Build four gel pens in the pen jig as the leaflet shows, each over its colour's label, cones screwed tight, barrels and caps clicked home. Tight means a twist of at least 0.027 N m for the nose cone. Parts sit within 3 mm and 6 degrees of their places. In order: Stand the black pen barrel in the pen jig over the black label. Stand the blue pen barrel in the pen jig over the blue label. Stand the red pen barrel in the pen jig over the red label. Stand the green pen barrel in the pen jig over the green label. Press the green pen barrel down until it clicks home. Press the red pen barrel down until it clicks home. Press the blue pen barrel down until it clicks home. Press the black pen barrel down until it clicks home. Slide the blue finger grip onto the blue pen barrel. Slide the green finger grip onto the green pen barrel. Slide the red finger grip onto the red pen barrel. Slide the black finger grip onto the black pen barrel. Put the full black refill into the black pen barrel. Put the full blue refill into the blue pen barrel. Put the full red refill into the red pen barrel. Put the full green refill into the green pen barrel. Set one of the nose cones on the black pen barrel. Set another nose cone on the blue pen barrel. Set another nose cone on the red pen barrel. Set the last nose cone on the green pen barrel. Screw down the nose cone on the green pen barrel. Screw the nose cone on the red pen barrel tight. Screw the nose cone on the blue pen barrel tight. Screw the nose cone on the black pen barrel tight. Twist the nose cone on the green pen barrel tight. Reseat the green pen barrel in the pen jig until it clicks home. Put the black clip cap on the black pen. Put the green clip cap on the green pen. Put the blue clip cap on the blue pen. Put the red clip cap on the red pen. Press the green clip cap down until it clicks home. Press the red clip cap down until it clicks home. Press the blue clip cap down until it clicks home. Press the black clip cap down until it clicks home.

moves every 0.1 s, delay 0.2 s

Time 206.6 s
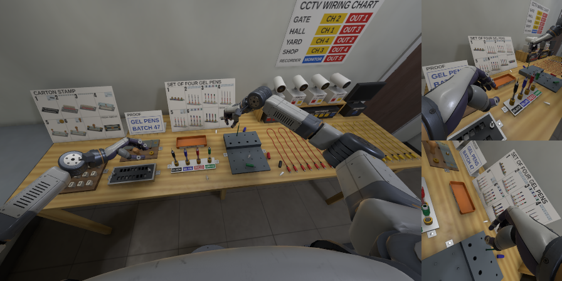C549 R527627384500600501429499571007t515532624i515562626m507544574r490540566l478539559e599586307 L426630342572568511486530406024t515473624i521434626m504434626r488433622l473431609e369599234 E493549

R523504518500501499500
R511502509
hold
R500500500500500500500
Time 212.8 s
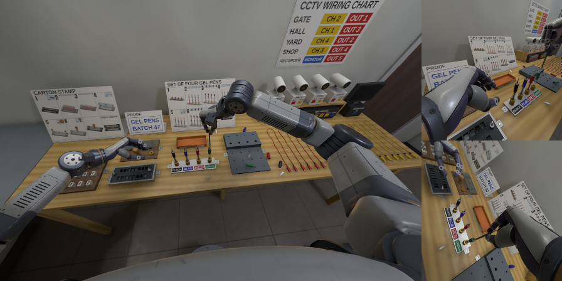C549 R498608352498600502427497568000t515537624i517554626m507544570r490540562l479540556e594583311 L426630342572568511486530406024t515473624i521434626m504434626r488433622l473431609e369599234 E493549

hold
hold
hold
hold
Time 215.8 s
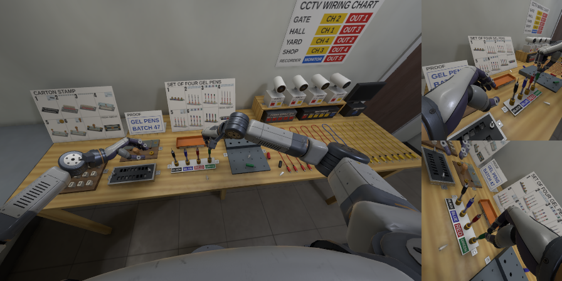C549 R498632352496600504427494568000t515537624i517554626m507544570r490540562l479540556e596594305 L426630342572568511486530406024t515473624i521434626m504434626r488433622l473431609e369599234 E493549

hold
R500500500t501502499i500498499
Rt500501500i500499500
Rt500498500i500502500
Rt500496500i500504500
Rt500493500i499509499m500500501r500500501l500500501
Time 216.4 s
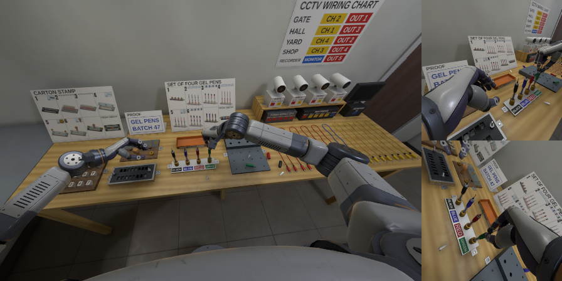C549 R498632352496600504427494568000t515536624i516555626m507544570r490540562l479540556e596594305 L426630342572568511486530406024t515473624i521434626m504434626r488433622l473431609e369599234 E493549

Rt500495500i499507500m500500503r500500502l500500502
Rt500498500i499504500m500500502l500499502
Rt500501500m500500502r500500502l500499502
Rt500501500m500500502r500500502
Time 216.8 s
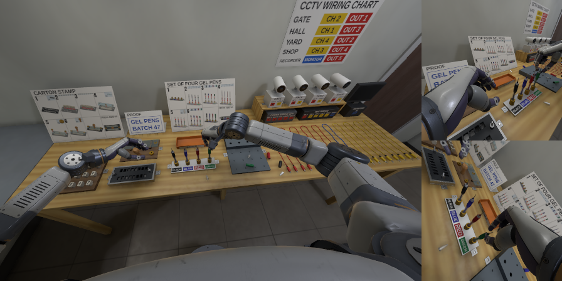C549 R498632352496600504427494568007t515531624i516562625m507544571r491540563l479540557e596594305 L426630342572568511486530406024t515473624i521434626m504434626r488433622l473431609e369599234 E493549

hold
hold
R500484500t500497500i500503500
R502469500
R513467498503501497500
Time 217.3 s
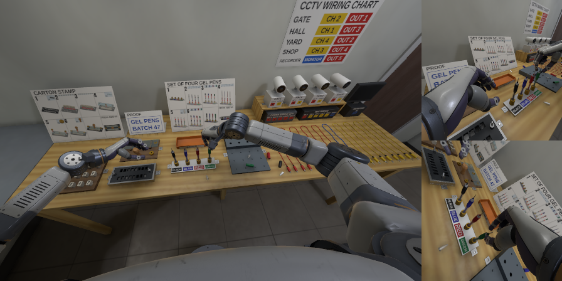C549 R498632352496600504427494568007t515531624i515562626m507544574r491540565l478539559e596594305 L426630342572568511486530406024t515473624i521434626m504434626r488433622l473431609e369599234 E493549

R527480493504502493500
R541495491506503490500e527486488
R549508490508503488500e532489481
R552515489508503487500e533492476
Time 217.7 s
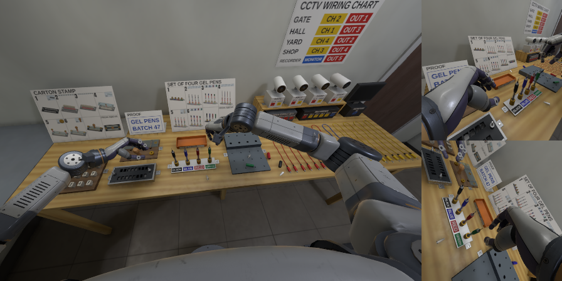C549 R506621351502600508428495569011t515528624i515565626m507544574r491540565l478539559e599589306 L426630342573568511486530406024t515473624i521434626m504434626r488433622l473431609e369599234 E493549

R552516489508504488500e532494473
R552516489509504488500e531493471
R551516489509503488500
R551516489509503488500
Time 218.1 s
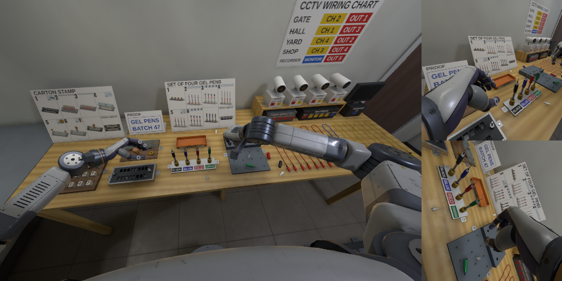C549 R530627346522595521432499573011t515528624i515565626m507544574r491540565l478539559e616584293 L426630342572568511486530406024t515473624i521434626m504434626r488433622l473431609e369599234 E493549

R552517489509504488500
R551516490509504488500
R552516490509503487500
R551516490510503488500
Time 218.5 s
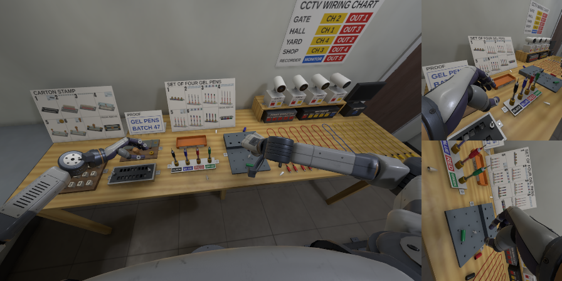C549 R549633343536588531435500576011t515528624i515565626m507544574r491540565l478539559e624582283 L426630342572568511486530406024t515473624i521434626m504434626r488433622l473431609e369599234 E493549

R551518489510503488500
R550521489509502489500
R549525490507502491500
R545531492506502494500
